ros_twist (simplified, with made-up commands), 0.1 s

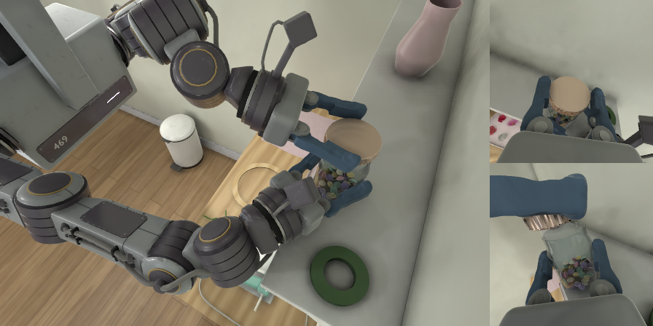R 636 23 1473, 42 91 0, 91 -42 0, 60. L 630 27 1542, 95 19 -26, 20 -98 0, 60. Base. Camera 639 -200 1787, -32 46 -83, 87 50 -6

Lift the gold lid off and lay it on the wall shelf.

right_twist: {linear: {x: 0.020, y: -0.009, z: 0.000}, angular: {x: -0.01, y: 0.00, z: -0.59}}
right_gripper: {position: 0.051}
left_twist: {linear: {x: 0.021, y: 0.151, z: -0.002}, angular: {x: -0.02, y: -0.04, z: -0.50}}
left_gripper: {position: 0.051}
cmd_vel: {linear: {x: 0.000, y: 0.000}, angular: {z: 0.00}}
